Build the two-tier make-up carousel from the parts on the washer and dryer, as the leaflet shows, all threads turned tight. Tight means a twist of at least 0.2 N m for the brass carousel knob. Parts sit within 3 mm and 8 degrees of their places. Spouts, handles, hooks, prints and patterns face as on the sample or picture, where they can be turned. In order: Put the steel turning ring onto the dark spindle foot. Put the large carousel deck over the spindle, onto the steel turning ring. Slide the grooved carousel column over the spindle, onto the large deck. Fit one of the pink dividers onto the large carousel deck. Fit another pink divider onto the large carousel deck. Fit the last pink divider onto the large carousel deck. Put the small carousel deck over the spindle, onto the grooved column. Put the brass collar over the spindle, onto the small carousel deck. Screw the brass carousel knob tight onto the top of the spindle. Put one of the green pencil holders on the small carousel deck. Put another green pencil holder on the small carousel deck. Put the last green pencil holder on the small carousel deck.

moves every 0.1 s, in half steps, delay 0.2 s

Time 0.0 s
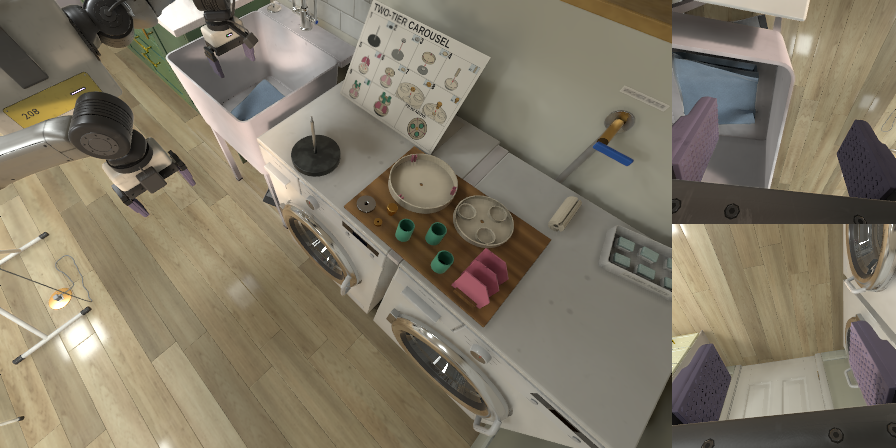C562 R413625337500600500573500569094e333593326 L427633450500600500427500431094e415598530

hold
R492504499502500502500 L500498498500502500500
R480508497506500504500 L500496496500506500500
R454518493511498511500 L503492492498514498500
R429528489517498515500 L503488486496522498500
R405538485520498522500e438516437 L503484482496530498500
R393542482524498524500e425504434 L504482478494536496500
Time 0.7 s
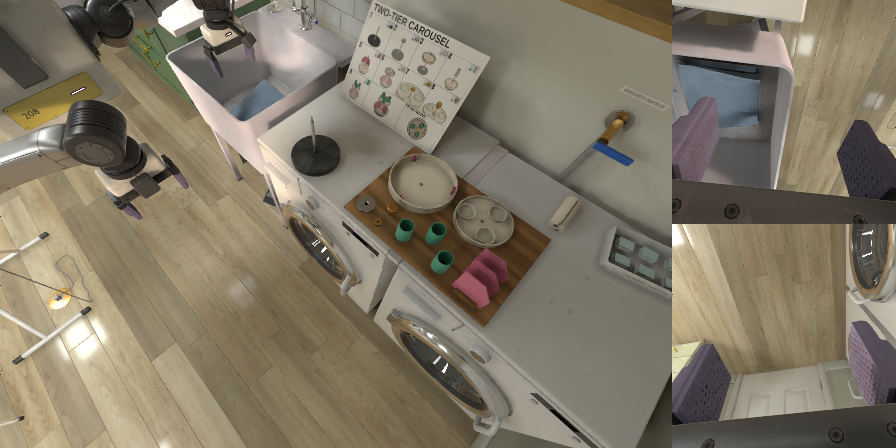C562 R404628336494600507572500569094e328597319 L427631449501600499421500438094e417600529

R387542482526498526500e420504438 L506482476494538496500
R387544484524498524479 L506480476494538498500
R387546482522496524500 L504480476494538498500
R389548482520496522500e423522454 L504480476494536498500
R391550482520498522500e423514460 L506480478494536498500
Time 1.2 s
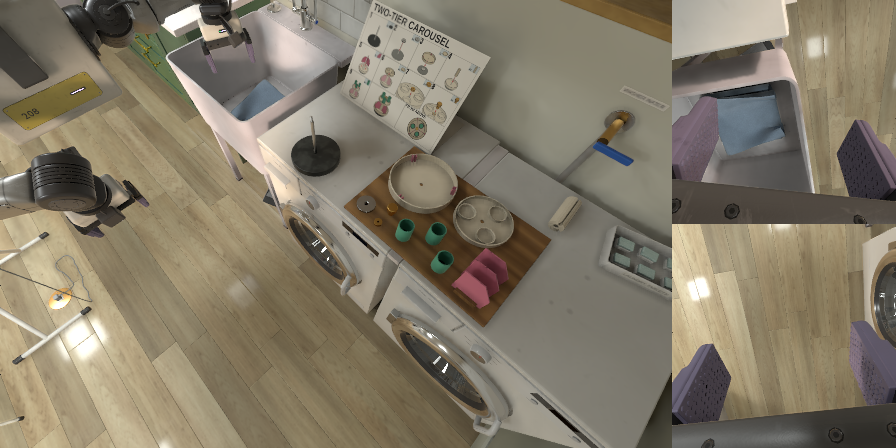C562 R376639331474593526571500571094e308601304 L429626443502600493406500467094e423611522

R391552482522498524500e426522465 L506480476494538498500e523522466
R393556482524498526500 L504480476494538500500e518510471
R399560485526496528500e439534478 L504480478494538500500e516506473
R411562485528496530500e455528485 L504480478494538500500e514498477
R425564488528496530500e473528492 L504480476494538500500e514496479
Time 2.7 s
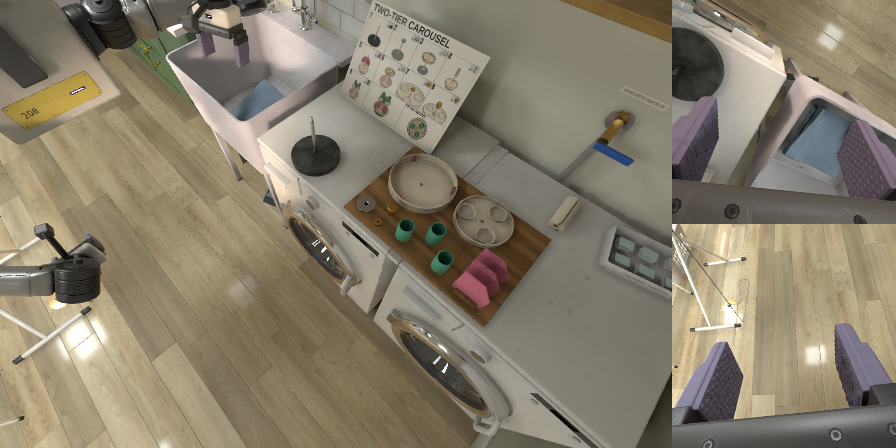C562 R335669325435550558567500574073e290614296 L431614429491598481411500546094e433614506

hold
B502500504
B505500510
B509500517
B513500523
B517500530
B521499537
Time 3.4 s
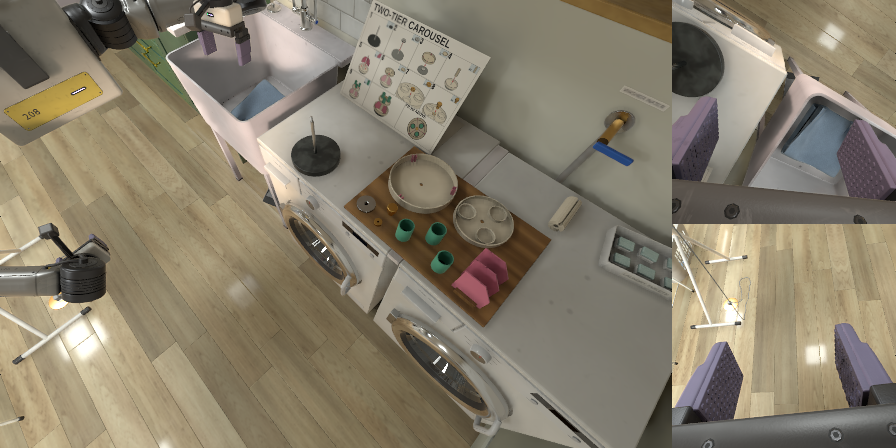C562 R341669325434550555564500577073e298614293 L432614432492598481409500542094e432614509

B525499543
B529498549
B534496554
B538494560
B543492565
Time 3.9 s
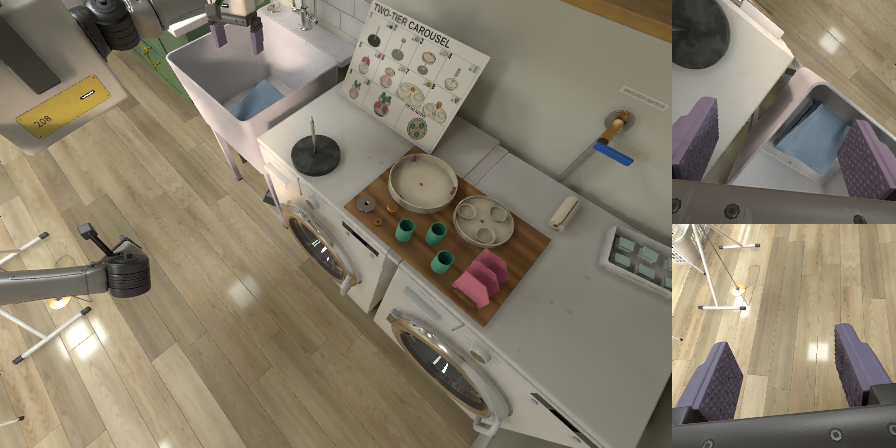C562 R365669324426550545552500585073e329614285 L440614443495598480404500529094e427613519

B546489569
B550486573
B554482578
B557477581
B558472584
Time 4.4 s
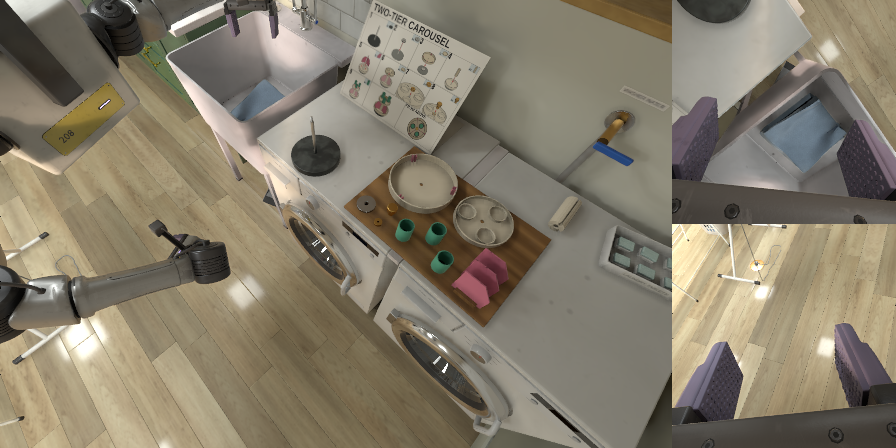C562 R403669323417550526530500595073e380614276 L447614456499598479400500505094e416614528

B560468586
B560463588
B559458590
B557454591
B555450590
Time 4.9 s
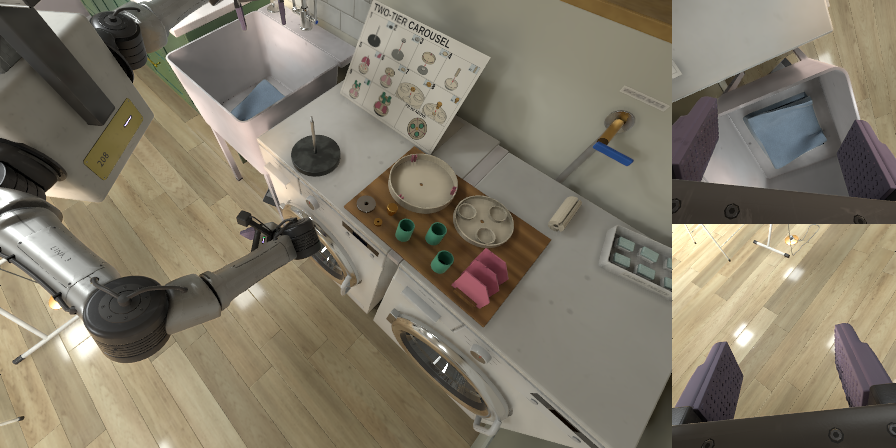C562 R449669326414550500500500600073e440614273 L451613466506598480403501474094e399613524

B551446590
B546443589
B542442588
B538442586
R502500502 B532442584
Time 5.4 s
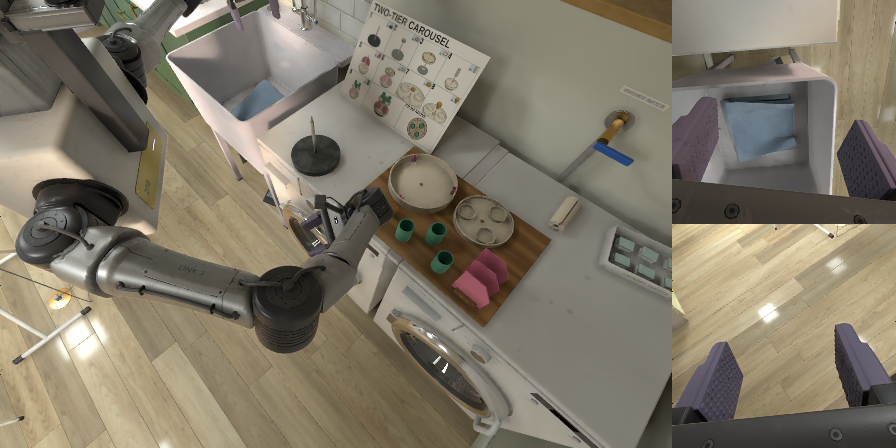C562 R487669332418550473469500595073e495614280 L444614467512598483416500445094e377613504

B526443581
B522445578
B518448574
B514452570
B510455565
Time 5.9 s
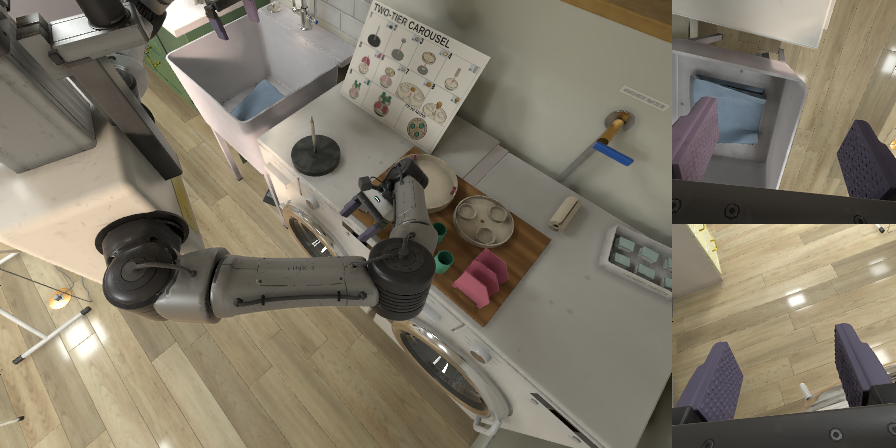C562 R512669342429550450443500582073e533614293 L432614458516598487436500423094e356614475

B506459560
B504464555
B503468550
B502473543
B500477537
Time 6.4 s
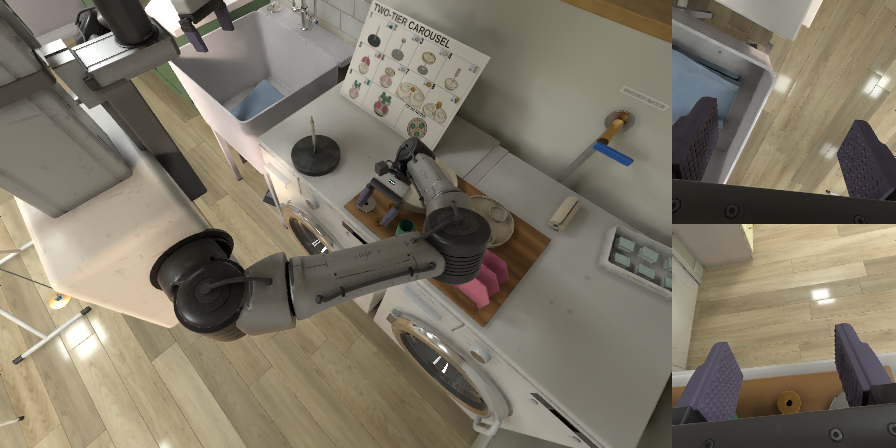C562 R521669351442550436426500567073e551614307 L418614447519598491454500411094e340614447

B499482530
B499486524
B500490517
B500494510
hold
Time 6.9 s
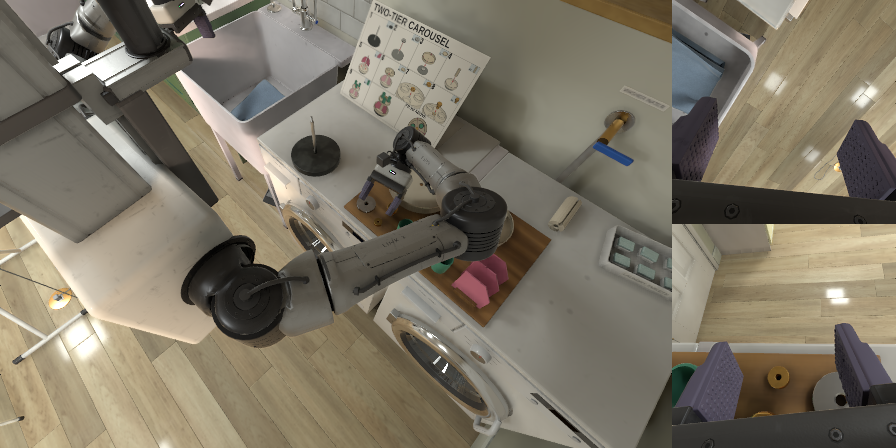C562 R523669356450550430419500558073e558614315 L410614440520598493464500407094e333614433

hold
hold
hold
hold
hold
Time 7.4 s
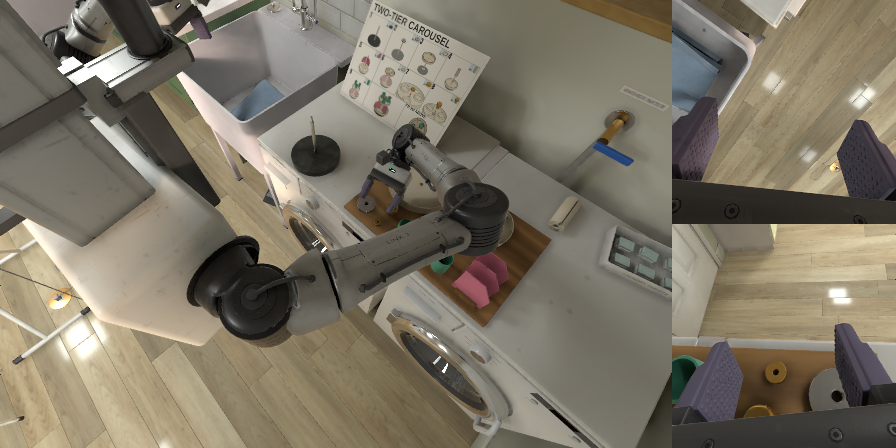C562 R523669357450550429418500558073e558614315 L409614439520598493465500406094e333614432

R493502510
R486508521500498500500
R477516536500494500500
R473524546500490500500
R475528538500490500500
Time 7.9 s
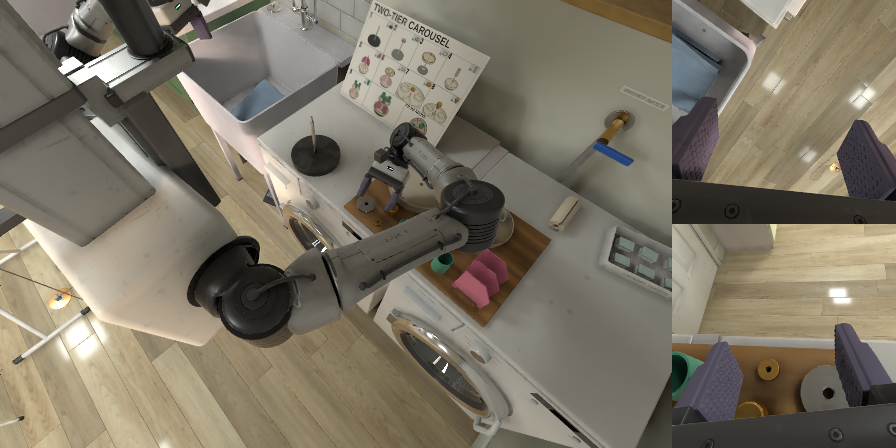C562 R521671361452550428417500556073e556615320 L409614439520598493465500406094e333614432

R486524521500492500500
R496516506
hold
R500500500
hold
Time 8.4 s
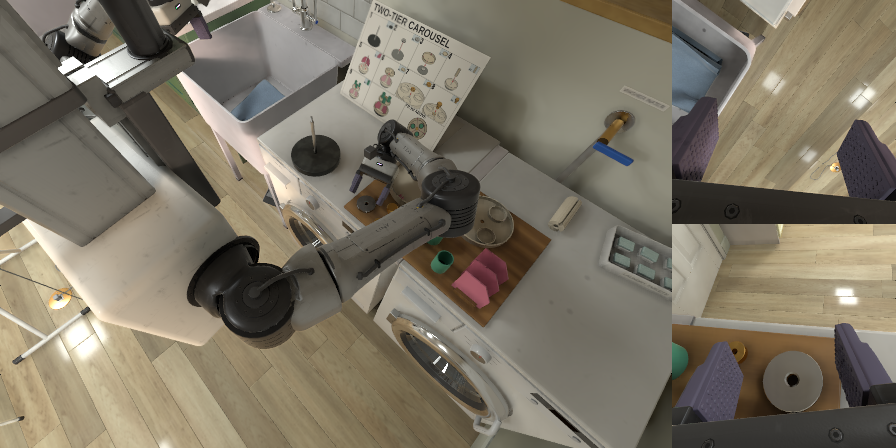C562 R518676366456550426414500551073e551619327 L409614439520598493465500406094e333614432

hold
R500508500
R502518500
R500532500
R500538502e491518509
R500534502e491514509
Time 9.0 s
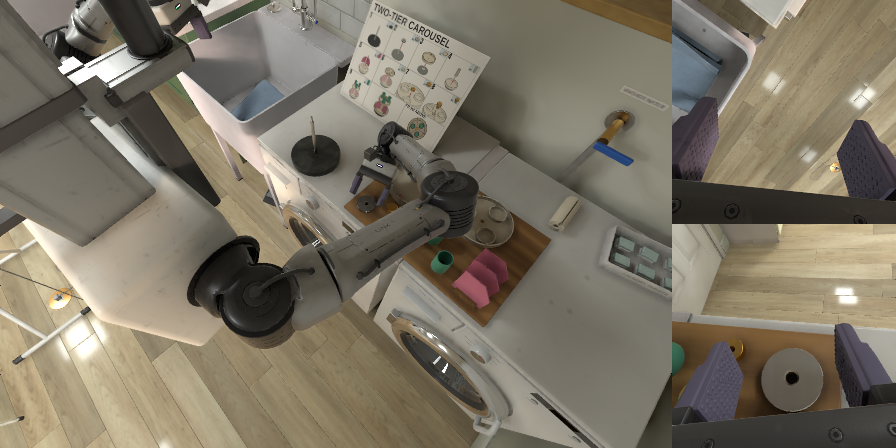C562 R518679366455550426414500552073e551621327 L409614439520598493465500406094e333614432

R500522502
R502512500
hold
hold
R500500500500500500477
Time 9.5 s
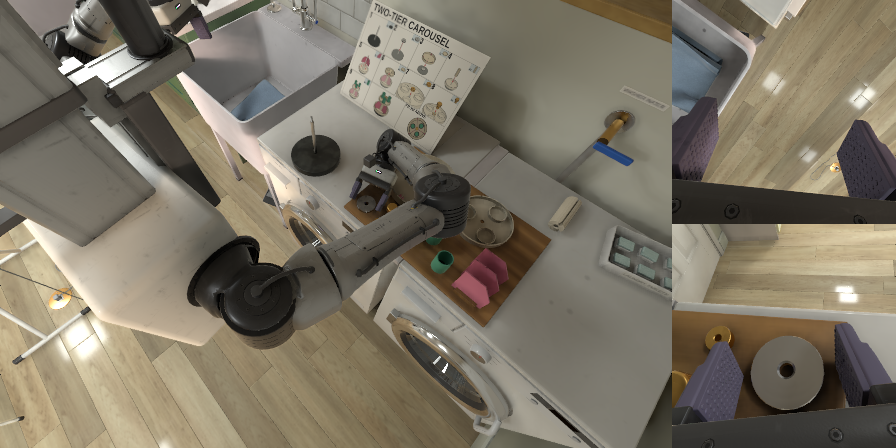C562 R518684366456550426414500552073e550624329 L409614439520598493465500406094e333614432

hold
hold
hold
hold
hold
hold
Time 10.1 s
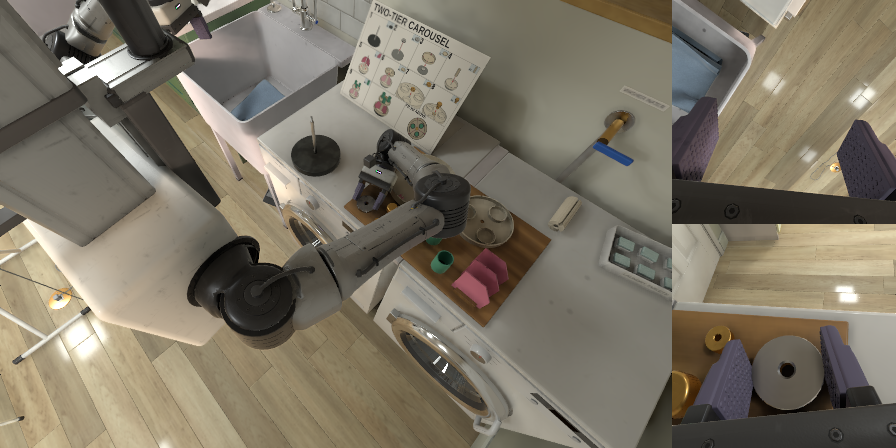C562 R518684366456550426414500552054e549624329 L409614439520598493465500406094e333614432

R500500500500500500495
hold
hold
hold
hold
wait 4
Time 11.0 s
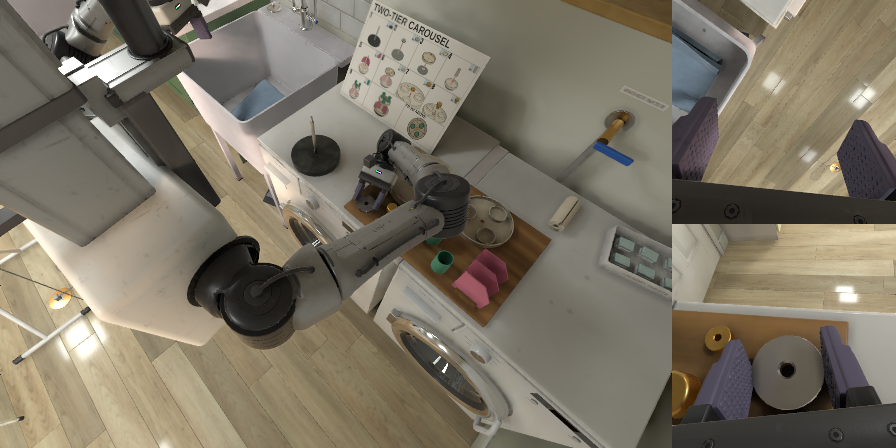C562 R518684366456550426414500552054e549624329 L409614439520598493465500406094e333614432

hold
hold
R498486500500502500500
R496470502500506500500
R491442511500516500500
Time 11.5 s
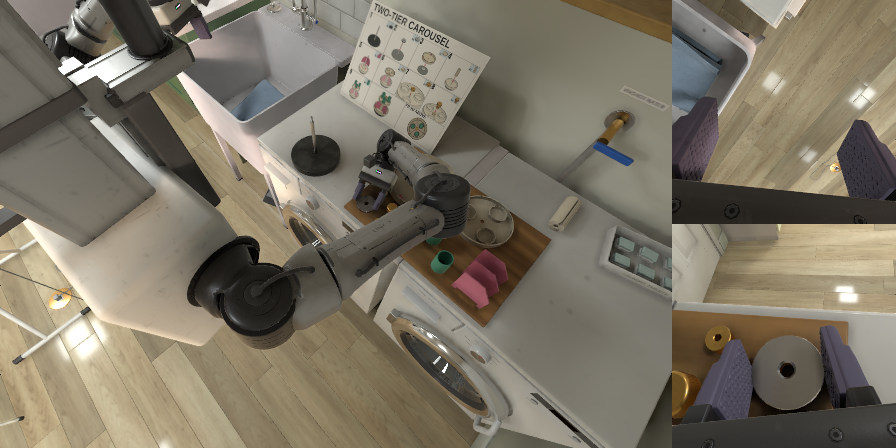C562 R518684366455550426414500552054e550624328 L409614439520598493465500406094e333614432

R482422525500526500500
R467408542500532500500e506450498
R454408555500532500500 Le500498500
R445412568500530502500
R441422572500528502500
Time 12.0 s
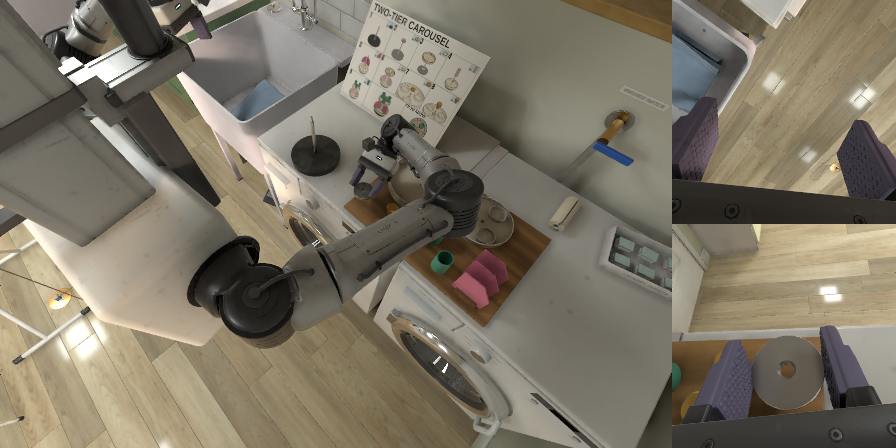C562 R513667372442550436426501567054e552614327 L409613439520598493465500406094e333613432

R440424576500524500500e471464540
R438430578500522500500e464464548
R436432580500524500500e462468547
R434438579500526500500e463478541
R434444581500530500500e461478543
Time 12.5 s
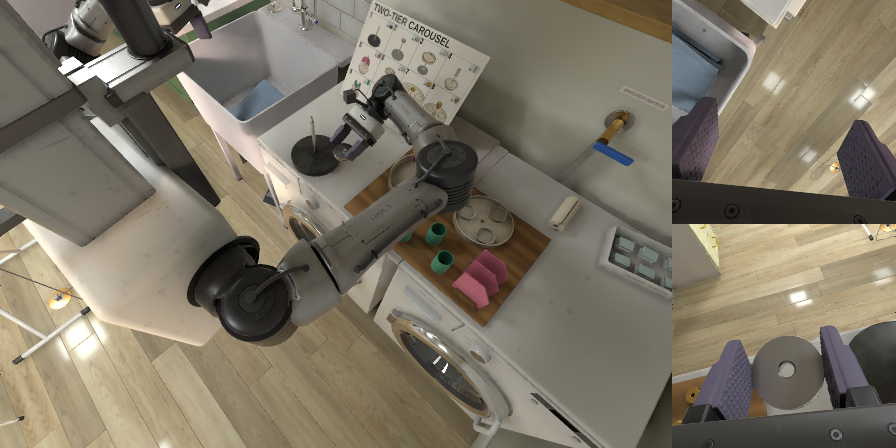C562 R498647391430550450442501582054e544606337 L409614439520598493465500406094e333614432

R436460584500534500500e463486535
R440482578502534500500e465494536
R449508566502530500500e472508526
R467526544500524502500e485518515
R484530521500516500500
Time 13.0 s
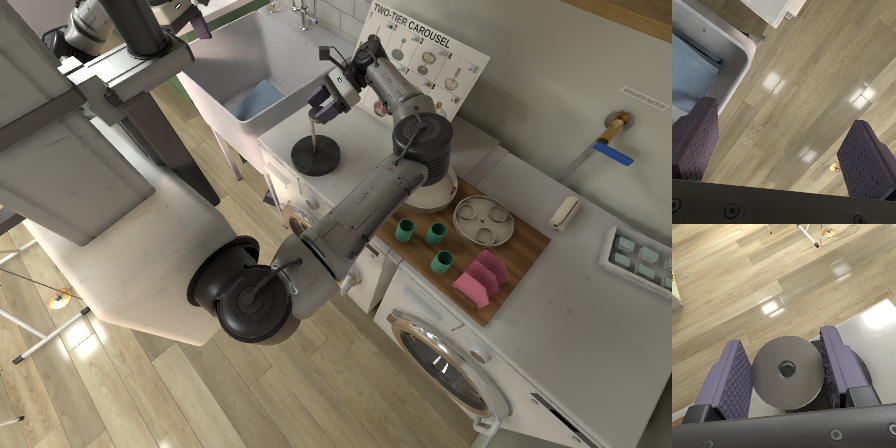C562 R482637412419550470466500594054e535603347 L409614439520598493465500406094e333613432

R498520506500508500500
hold
R502502500
hold
hold
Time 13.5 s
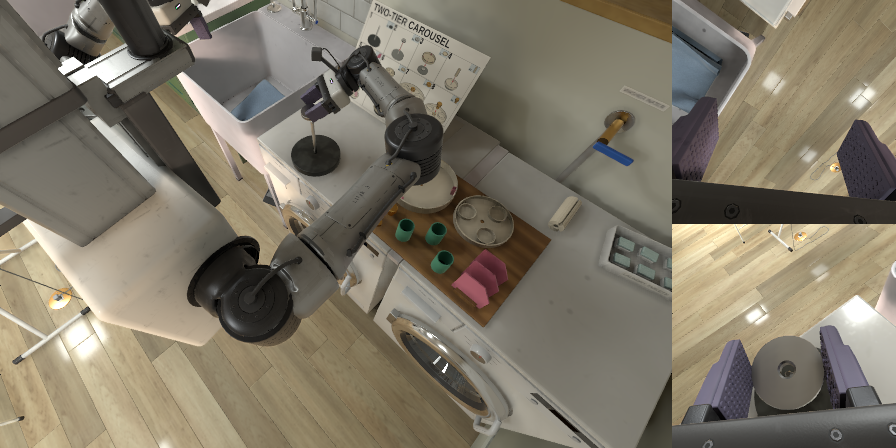C562 R478642416416550478475500597054e535606347 L409614439520598493465500406094e333613432

hold
R500508498
R498518498
R498526498
R500526500
R502528500
R500534500
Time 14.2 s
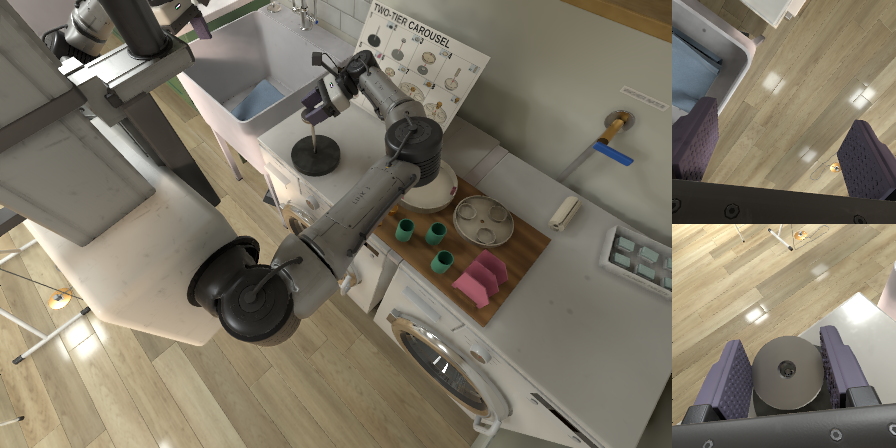C562 R478646415416550478475500597054e535608347 L409614439520598493465500406094e333613432

R500548500
R500564500
R500576500e490540505
R500582500e485542509
R500584500e483544507
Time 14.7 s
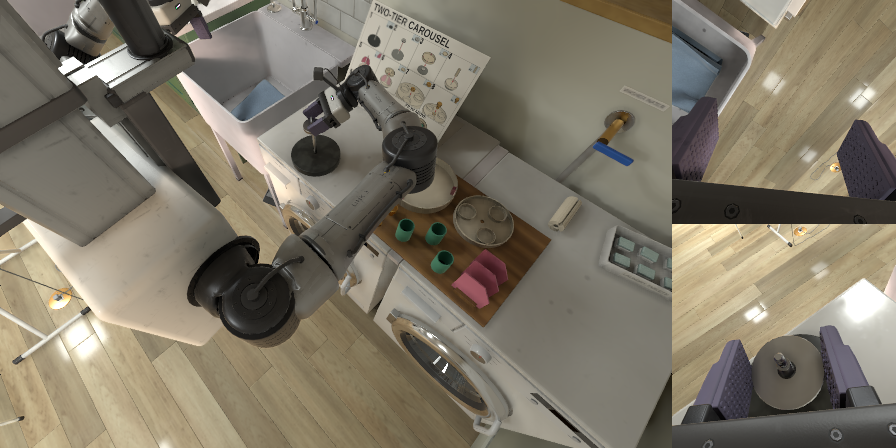C562 R478658416416550478475500597054e533617348 L409614439520598493465500406094e333613432

R500582500
R500566500
R500550500
R500532500
R500520500
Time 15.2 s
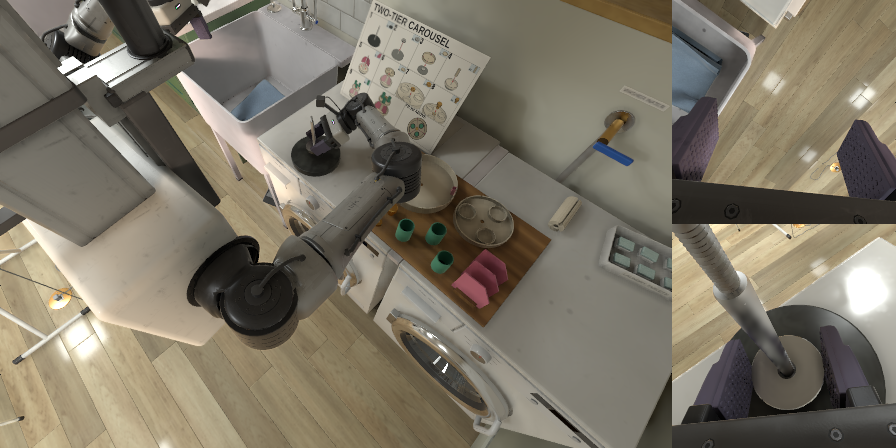C562 R478677415416550478475500597054e529627350 L409614439520598493465500406094e333613432

R500508500
hold
hold
R500502500500500500513
hold
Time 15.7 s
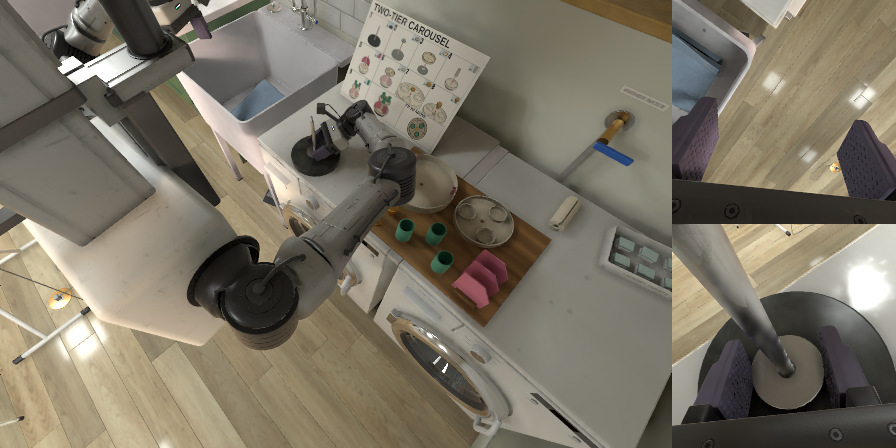C562 R478681415416550478475500597054e528629350 L409614439520598493465500406094e333613432

hold
hold
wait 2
R504496500
R510486503
R520468505
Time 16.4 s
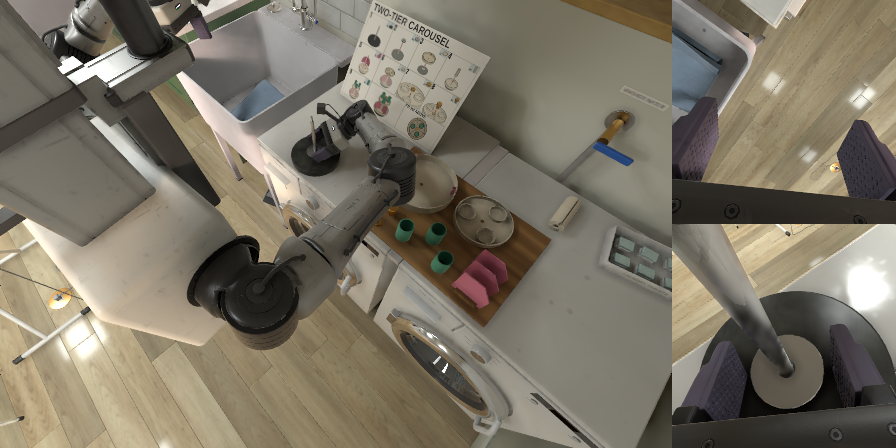C562 R479681416416550478475500597067e528629350 L409614439520598493465500406094e333613432

R529450508
R529450508
R520464505502502496500
R514480501503506490500
R518486499503510482500
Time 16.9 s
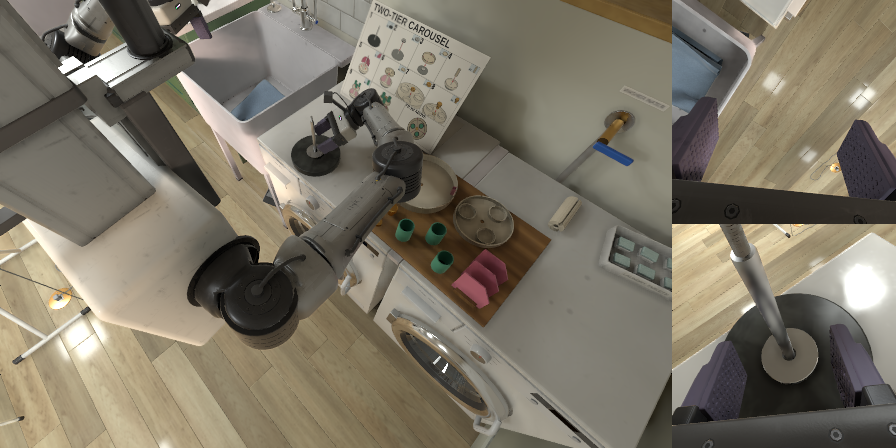C562 R484671417416551479476500597067e531623349 L409614439520598493465500406094e333613432

R536490499504514474500e529450482
R556492498506516468500e534440474
R583494496506516466460
R603498491504516466500
R615500490502516468500
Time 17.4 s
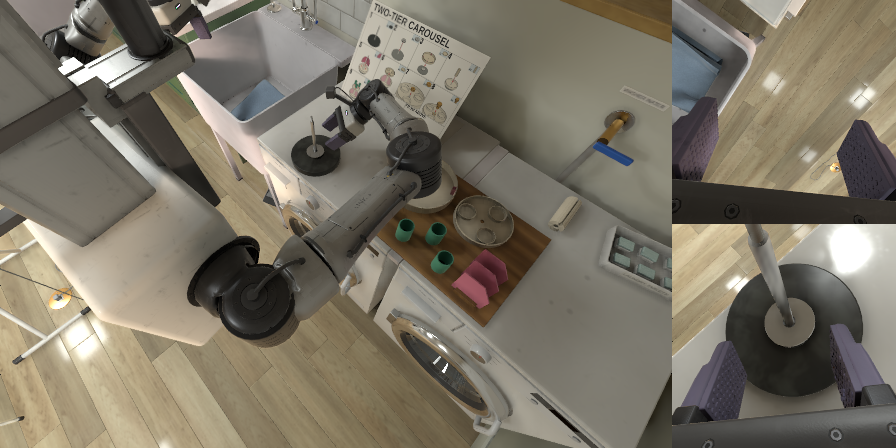C562 R496669417428569491487500599067e539612344 L409614439520598493465500406094e333614432

R617504489502514472500
R615506488500514472500e520472475
R611508490500516468500e516470479
R611508490500516466500e511470487
R615510488498516468500
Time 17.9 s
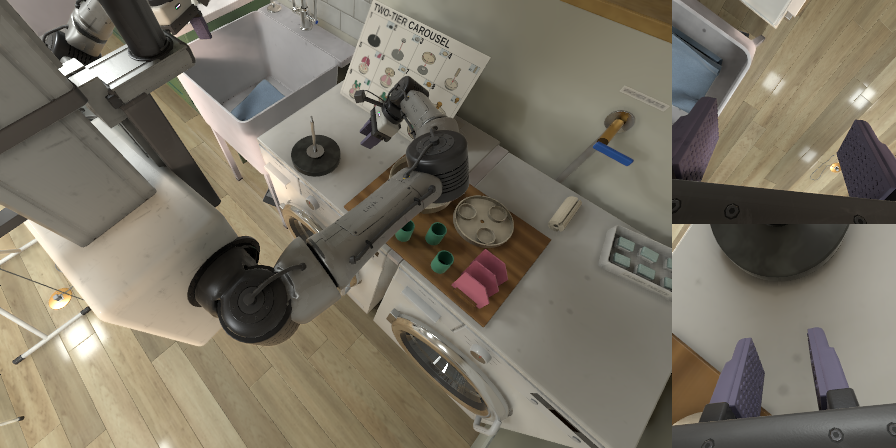C562 R525669414449586500501500600028e545603336 L409613439520598493465500406094e333613432

R617506489498514470500
R617508489496514472500
R613512488496516470500
R603514490494516468500e500512500
R585516490495516466500e500508502
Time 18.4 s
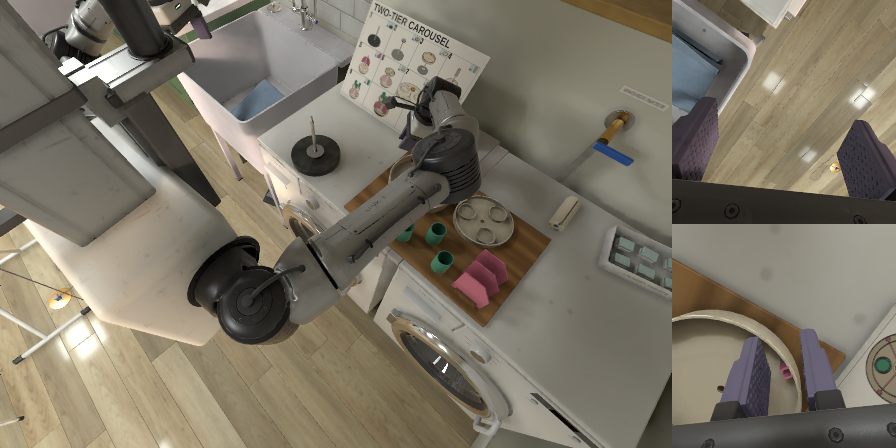C562 R555672411474596504515500599027e547602334 L409614439520598493465500406094e333613432

R559516494494516468500e500510502
R534514497494514473500e498506504
R514510499495510482500
R504504500
hold
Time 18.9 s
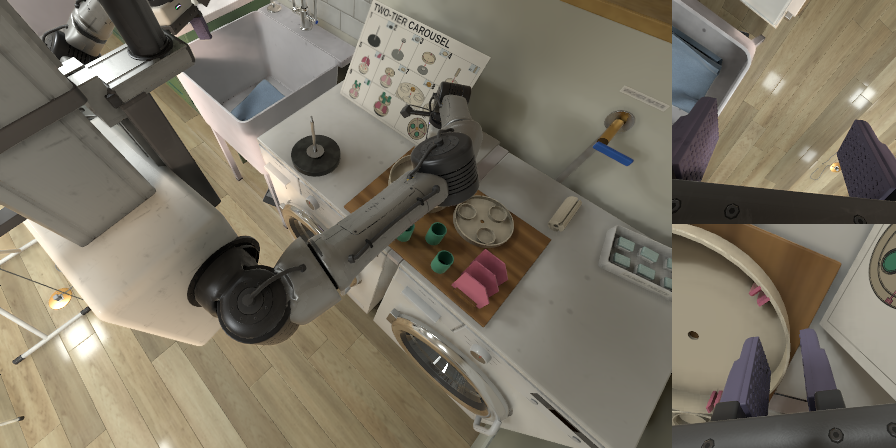C562 R569675409498600500527500596027e546603335 L409614439520598493465500406094e333613432

R500502500500500498500
hold
hold
R500510500
R500522500
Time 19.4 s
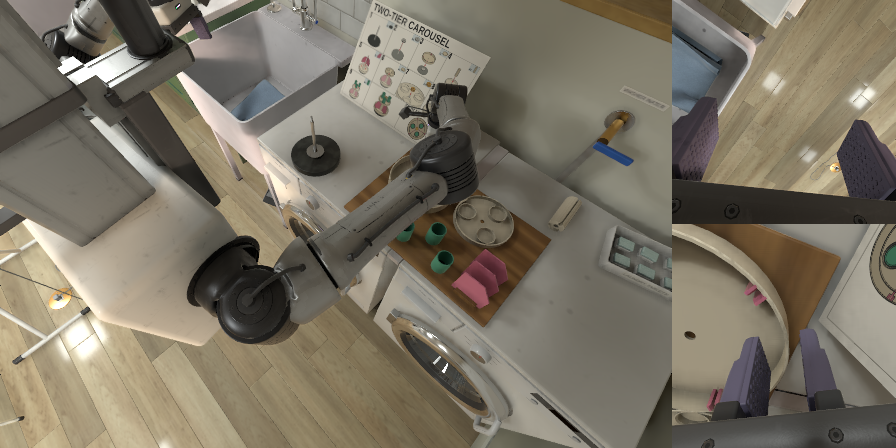C562 R569676409500600500528500596027e546603335 L409614439520598493465500406094e333613432

R500540500
R500550500
R500546500
R500530500
R500514502
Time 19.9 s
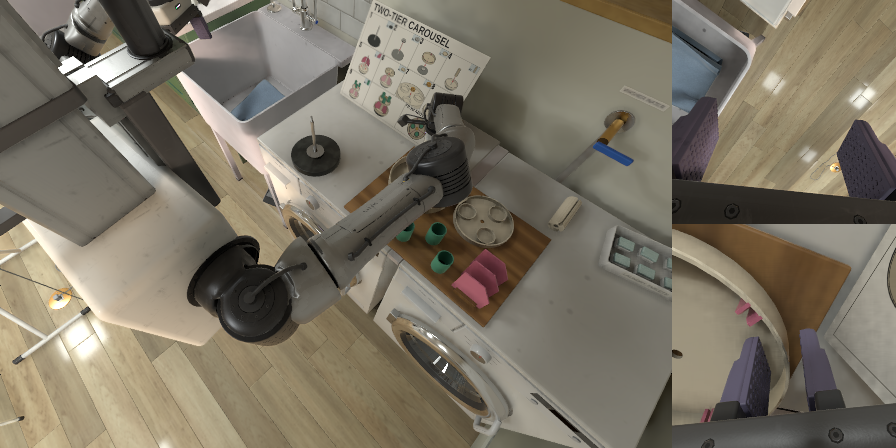C562 R569685409500600500528500596027e545609336 L409614439520598493465500406094e333613432

hold
R500500500
R500500500500500500473
hold
R500500500
hold
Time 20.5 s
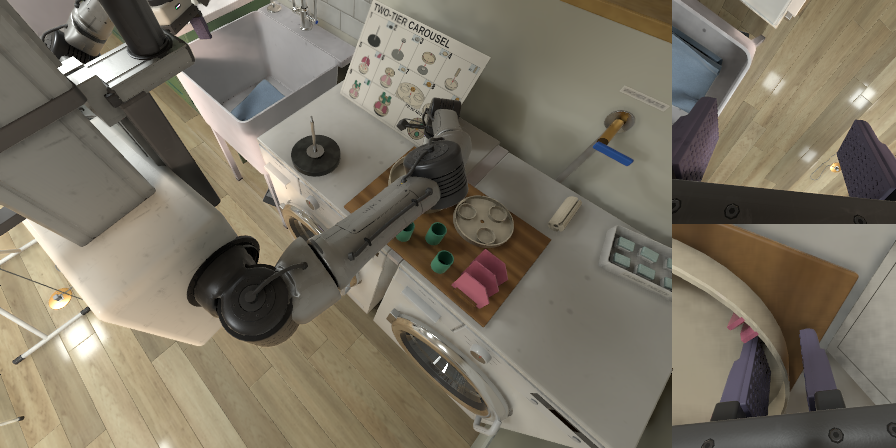C562 R569687409500600500528500596022e545611337 L409614439520598493465500406094e333613432

hold
hold
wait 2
R500490500
R500476500500504500500
R498456500500516500500e511480489
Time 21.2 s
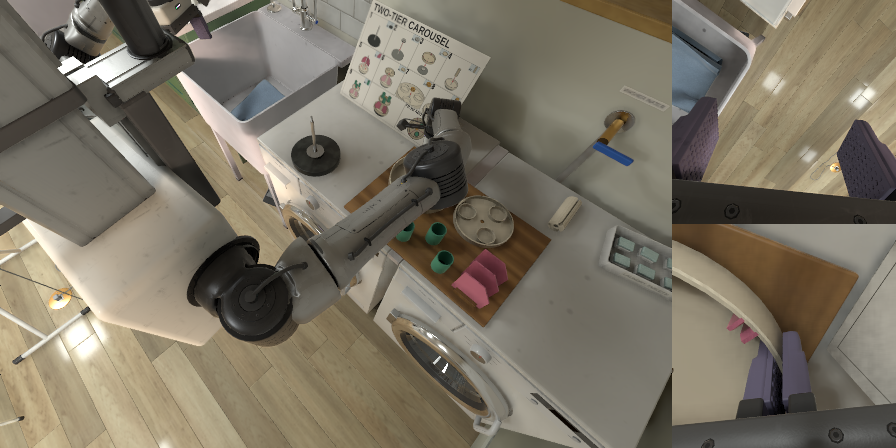C562 R569687409500600500528500596004e545610337 L409614439520598493465500406094e333613432

R496440500498526502500
R490428499498532502500
R482424501498536500500
R474424502498538500500
R468428502498538500500
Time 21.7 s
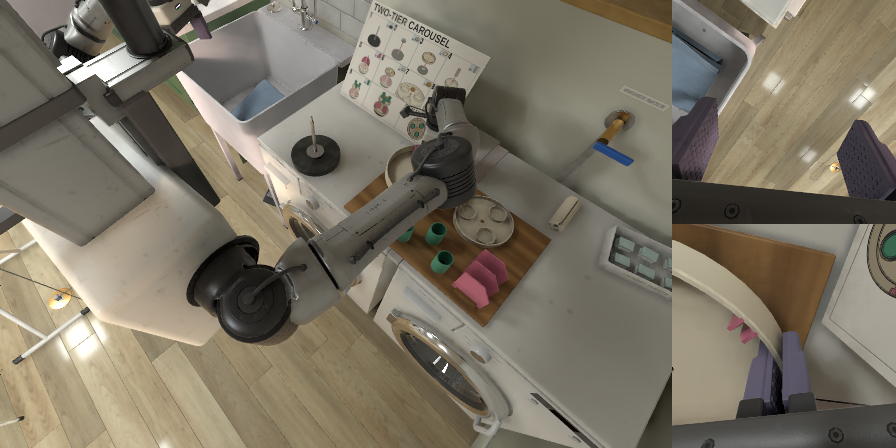C562 R567673409500600501545500589004e547601333 L409614439520598493465500406094e333613432

R460432501498536502500
R454434501500536502500
R446438502500538500500e488444495
R438440503498538500500e482444499
R429444505498538502500e478446502
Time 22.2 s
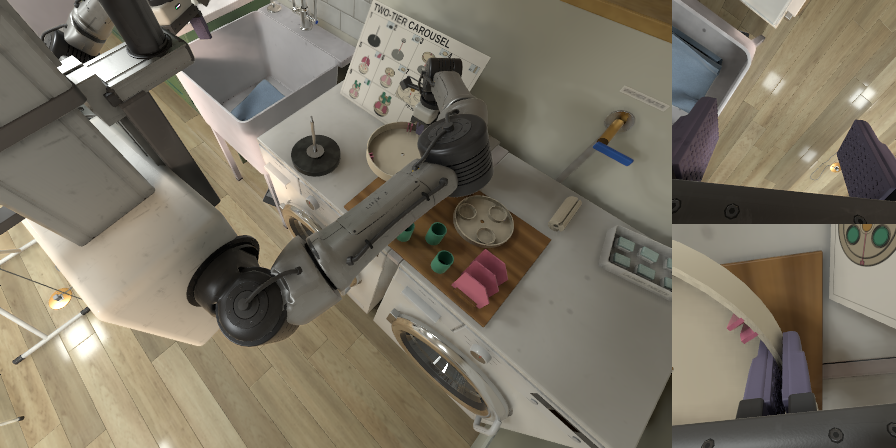C562 R558656410500600501572499569004e546587331 L409614439520598493465500406094e333613432

R428446503500538502500
R426454503500538502500
R426462503498536502500
R426470503498536502500
R426476503500538502500
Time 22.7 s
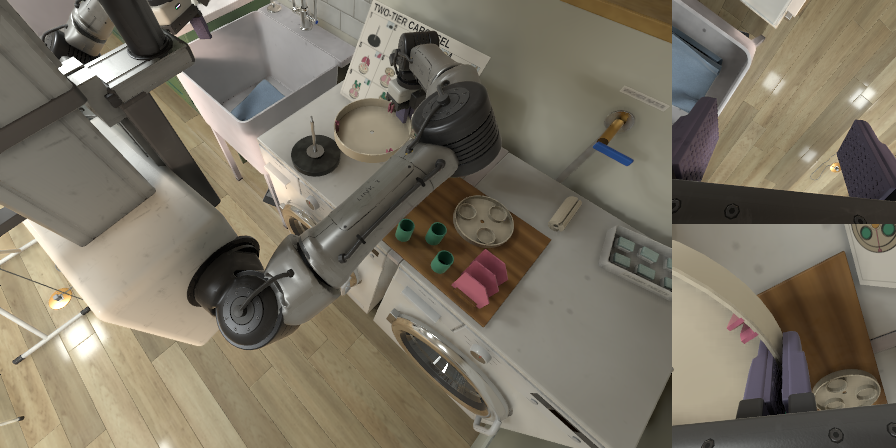C562 R539643411501600500592499540004e540575332 L409614439520598493465500406094e333613432

R424484502500538502500
R419490504500536502500
R409496505500536502500e458470523
R405502505500536502500e452470527
R422506502500532502500
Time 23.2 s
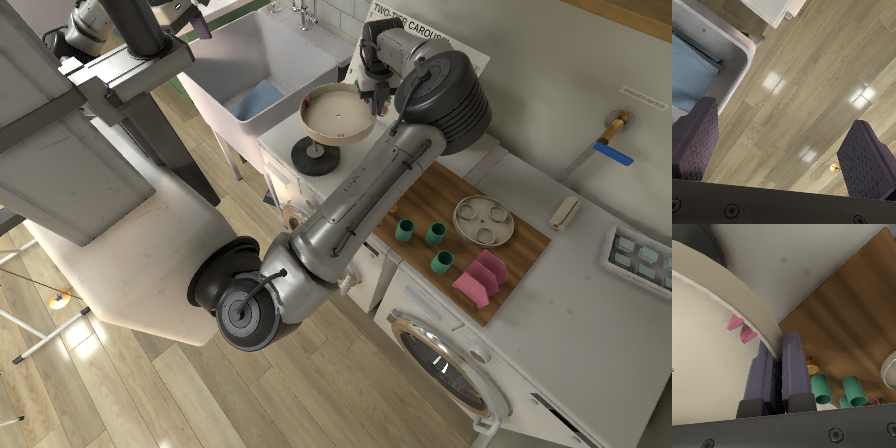C562 R520639411500600500600500508004e532567335 L409614439520598493465500406094e333613432

R448508500500528502500
R476504500500522502500
R490504501500514502500
hold
hold
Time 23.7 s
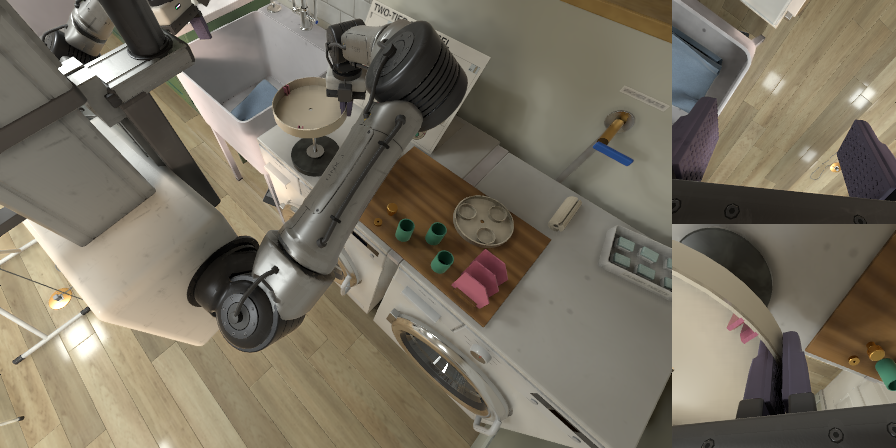C562 R505640412500600500599500483004e525563339 L409614439520598493465500406094e333613432

hold
R500512500500500502500
R500524500
R500532500
R500530500
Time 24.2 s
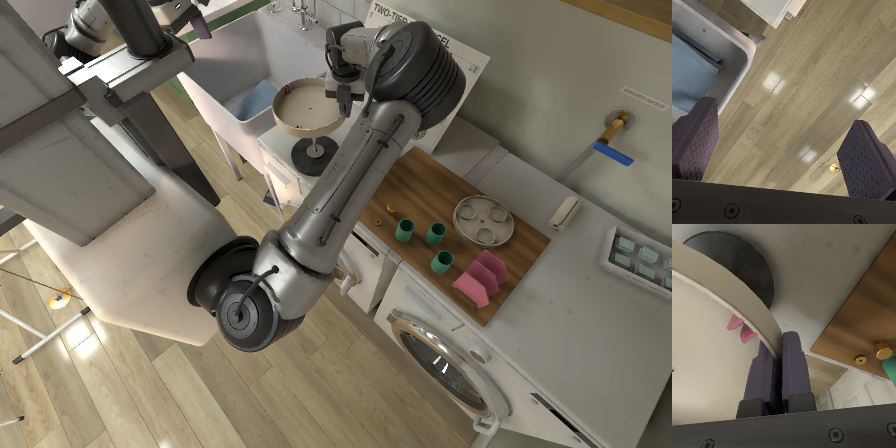C562 R505643412500600500598500481004e525565340 L409614439520598493465500406094e333613432

R500532500
R500532500
R500536500e512526507
R500542500e520538507
R500562500
